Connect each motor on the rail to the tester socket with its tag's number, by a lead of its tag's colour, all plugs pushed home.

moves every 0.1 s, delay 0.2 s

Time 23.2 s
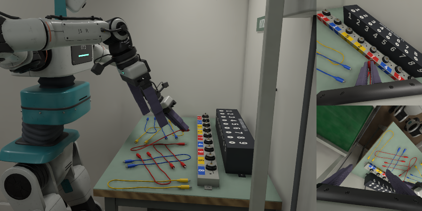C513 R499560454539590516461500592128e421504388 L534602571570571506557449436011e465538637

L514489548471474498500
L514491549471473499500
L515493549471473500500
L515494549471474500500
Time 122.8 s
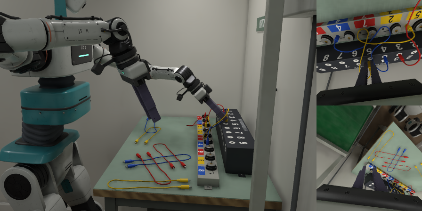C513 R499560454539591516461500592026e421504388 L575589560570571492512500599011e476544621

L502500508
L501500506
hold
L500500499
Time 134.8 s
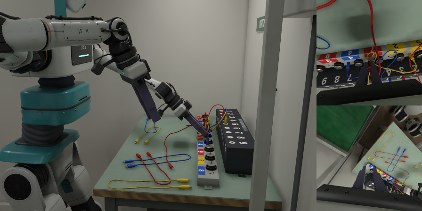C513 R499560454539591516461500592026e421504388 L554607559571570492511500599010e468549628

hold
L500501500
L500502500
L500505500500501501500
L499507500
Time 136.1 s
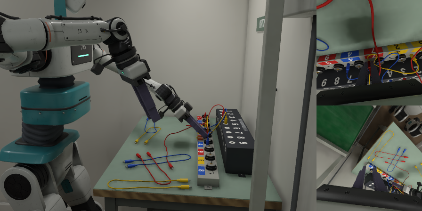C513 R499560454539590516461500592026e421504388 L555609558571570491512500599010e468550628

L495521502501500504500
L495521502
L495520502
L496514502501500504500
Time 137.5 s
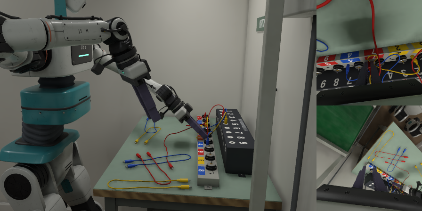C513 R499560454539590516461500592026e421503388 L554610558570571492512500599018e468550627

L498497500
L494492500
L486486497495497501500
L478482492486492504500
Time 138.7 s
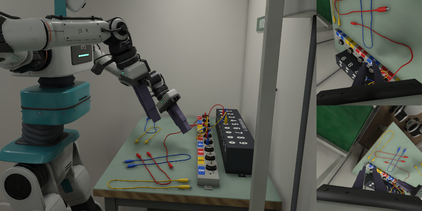C513 R499560454539591516461500592026e421503388 L529598540552577463451562561022e460555632

L475505470475478525500e494516490
L476507469476479526500
L479508471478481526500
L482510474482483525500
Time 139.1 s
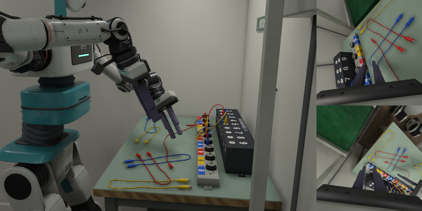C513 R499560454539590516461500592026e421503388 L518600527537576447416552514022e456563627

L485511477485485523500
L489513481488487520500
L493513486491490517500
L496511489493492513500
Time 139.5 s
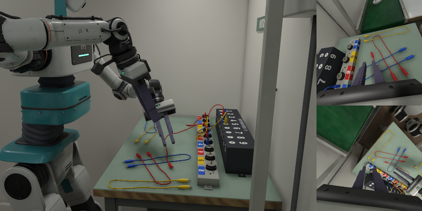C513 R499560454539591516461500592026e421503388 L511605516525573436403518483022e453571620

L498509493495494509500
L499506497497497506500
L500504499499499503500
L500502499500499501500
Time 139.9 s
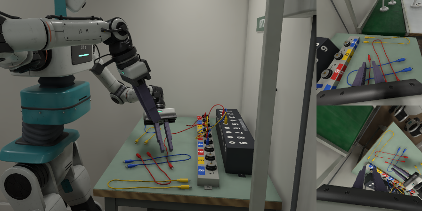C513 R499560454539591516461500592026e421503388 L510609513519571432404501474022e451574617

hold
hold
hold
L501500497
L502501492
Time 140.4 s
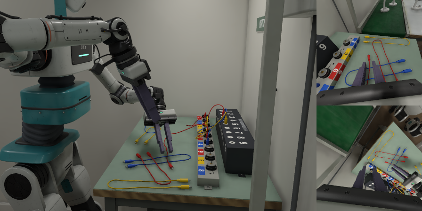C513 R499560454539591516461500592026e421503388 L510610513519571432404500473022e451574617

L504504486
L505507481
L505510480e506504484
L505512482e505504486
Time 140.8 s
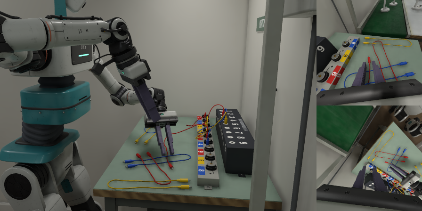C513 R499560454539591516461500592026e421503388 L511611508519571432404500473022e453575614

L504512487499499500500e502504489
L503511491
L501509496
L500506498
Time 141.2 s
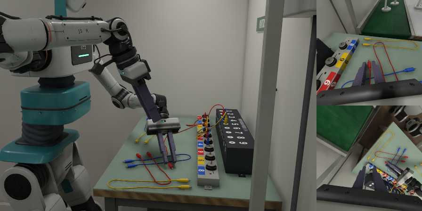C513 R499560454539591516461500592026e421504388 L513616501519571432404500472022e455577607

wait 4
L500501500500500500477
hold
hold
hold
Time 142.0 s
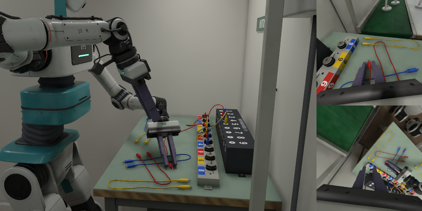C513 R499560454539591516461500592026e421504388 L514618500520570432404500472022e454578606

hold
hold
L500498500501501499500
L501492500502502497500
L504482502505505491500
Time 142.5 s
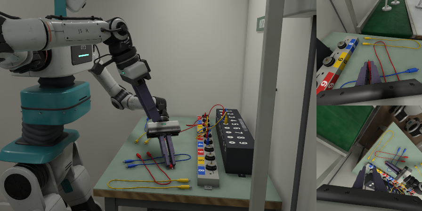C513 R499560454539591516461500592026e421504388 L514618500520570432404500472011e455578606

L508472505509510483500
L514466509513515477500
L521464514517518473500
L526465518520519472500
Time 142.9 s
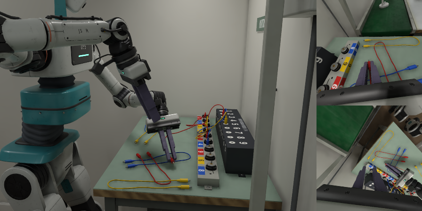C513 R499560454539591516461500592026e421504388 L516609502526573437404521484011e460573607

L530468520521520472500e528468508
L533471521523521474500
L535474522524521476500
L537477522526521477500
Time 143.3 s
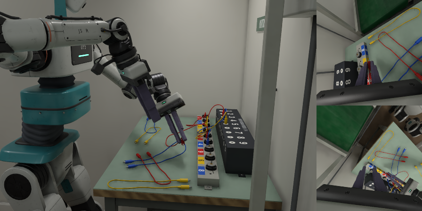C513 R499560454539591516461500592026e421504388 L526595509540576448419555519011e469563610

L539480523527521478500
L539483523528520480500
L540487523529520481500e514471498
L539491520528519484500
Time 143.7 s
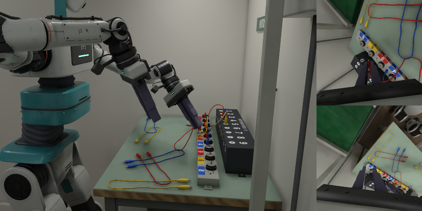C513 R499560454539590516461500592026e421504388 L545584520554577466459559569011e480546611

L538496518527517487500
L533502514524515489500
L528506511521513491500
L522508507517510493500
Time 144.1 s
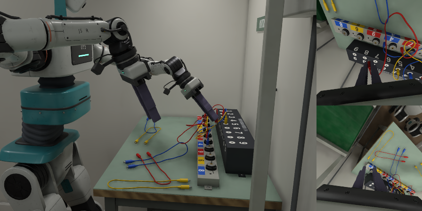C513 R499560454539591516461500592026e421503388 L562581529564574482493529595011e485537608

L516510503514507495500
L510509501510505496500
L506506500506504498500
L502504500503502499500
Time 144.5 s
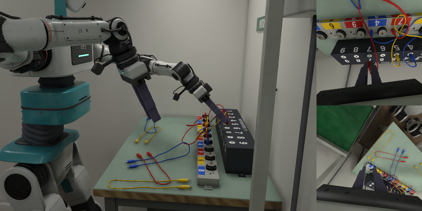C513 R499560454539591516461500592026e421503388 L571585532569572491509504600011e487536603

hold
hold
L500500500
hold
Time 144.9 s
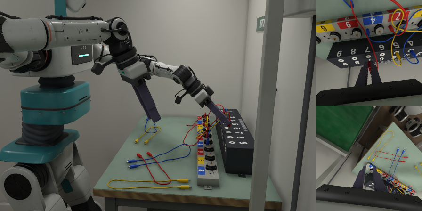C513 R499560454539591516461500592026e421503388 L572586532570571492511500599011e487536602

hold
L500503500
L500506500
L500508500e500500500
L500508500
L499508501
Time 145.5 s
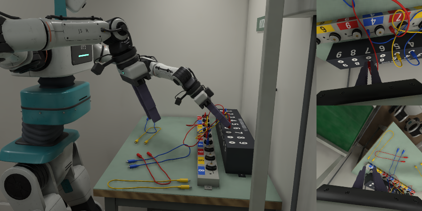C513 R499560454539591516461500592026e421504388 L572589532570571492511500599011e487537602

L498509501
L498511501500501501500
L498515501501501502500
L497520501501500503500
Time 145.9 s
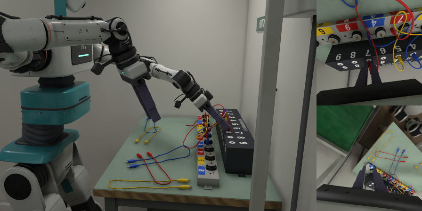C513 R499560454539590516461500592026e421503388 L571591532571570491512500599011e486538603

L496524502
L495521502501500505500
hold
L497514501501500505500
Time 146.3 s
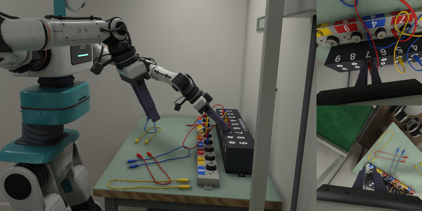C513 R499560454540590516461500592026e421503388 L572592532572569491512500599011e486539602

L498507501501500504500
L499504501501500503500
L499502500
L499501500
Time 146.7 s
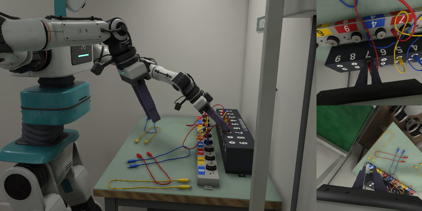C513 R499560454539591516461500592026e421504388 L572592532571570491512500599011e486539602

hold
hold
L499501500500500500511
hold
hold
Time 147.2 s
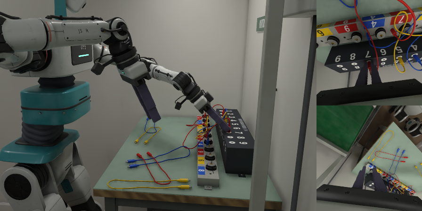C513 R499560454539590516461500592026e421504388 L572592532570571492512500599011e486539602

hold
hold
hold
R500502500499498500500 L498497501
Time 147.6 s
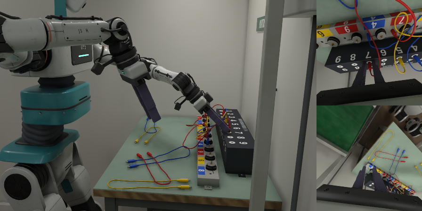C513 R499560454539591516461500592026e421504388 L571593532570571491512500599022e486539602

R500504501497495498500 L494492502
R502508502494488496500 L485485507500500501500e499490514
R503514503489480493500 L474478513501502504500
R504520504485473491500 L464475521502504506500
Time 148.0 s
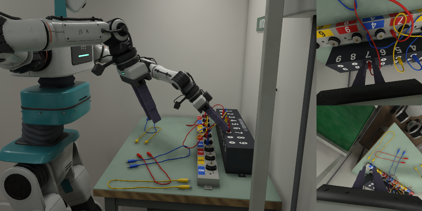C513 R499561454540590516458503591026e421504388 L570591532570571491512500599022e486539603

R505523505481468490500 L457474529503505508500
R506524505479466489500 L454475534504506509500
R505525506478466490500e509503502 L453477536504507510500e480479541
R505525505478466490500e510502503 L452479538504508511500e476478542
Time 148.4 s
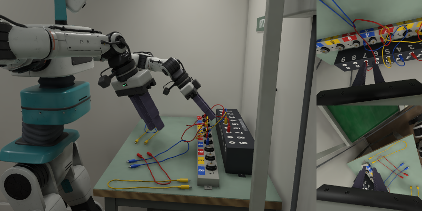C513 R502570456546588512425531559026e424507389 L553579543563577490519498598022e480530621

R506524505477466490500 L452481539503508510500
R506525505476467491500 L452482540503507510500
R506525505475468491500 L452483541503507510500
R506525504475468491500 L454485540502508510500
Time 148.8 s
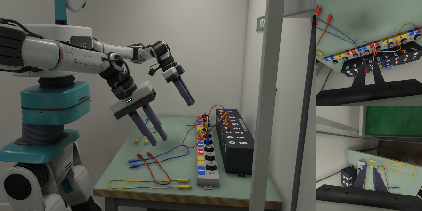C513 R504582458554584509416554500026e430508391 L531570559550585487530497595022e468522639

R506525505474468492500e520504509 L458486537502507509500
R507525504473469492500e520508509 L464488532502506508500
R507525503473470493500e518514509 L471492527501505507500
R506524503474472494500 L479494519501504505500
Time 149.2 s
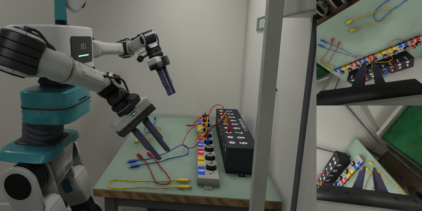C513 R506592460560579506435554447026e436510393 L514564574539591485539498592022e454518650

R506521503476475494500e510520506 L486496512501502503500
R505518502479479495500e506523505 L493498507501501502500
R505516501481482496500e507515505
R505513501484485497500e506512505 L500500500
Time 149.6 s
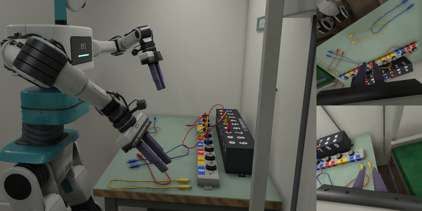C513 R509603462567574502475526407026e444520397 L504561584531594485545500589022e442515655

R503511500488489498500e504510504
R502507501492492498500e504504503
R501504500494495499500e503502502
R501502500497497500500e501501501
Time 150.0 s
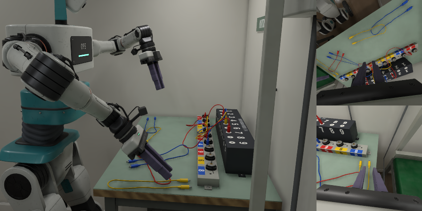C513 R511609463570571501496505400026e446523400 L503561584531594485545500589022e443515655

R500501500499499500500
hold
hold
hold
